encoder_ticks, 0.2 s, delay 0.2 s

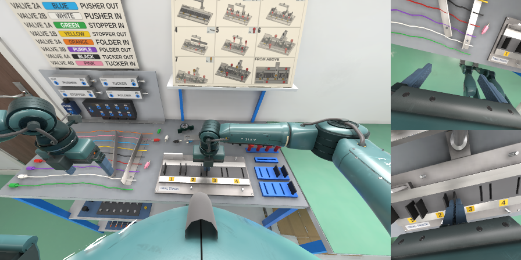R joints 74 21 -97 96 -107 80 -102, 413 -36 54, 0 0 -100, 0 -100 0, 3. L joints 102 84 -105 132 -91 87 -132, 314 326 187, 0 0 -100, 0 -100 0, 110. Torso joints 483. Base. Head 2 44. Camera 111 2 564, 72 2 -70, 3 -100 0
2888,2282,946,3144,833,2955,892,3,3210,3007,848,3555,1011,3035,546,110,483,0,0,2048,2067,2551

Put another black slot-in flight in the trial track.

2878,2279,939,3135,823,2945,889,0,3210,3007,848,3555,1011,3035,546,110,483,0,0,2048,2067,2551
